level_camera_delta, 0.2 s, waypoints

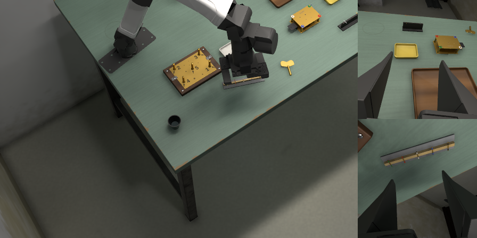R 100 1289 788, 8 96 -28, 99 -5 12, 75. L 356 1237 1208, 38 34 -86, -92 3 -39, 75. Camera 1352, -6 89 45, 100 7 0

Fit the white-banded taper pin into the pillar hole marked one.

R503504501499496503500
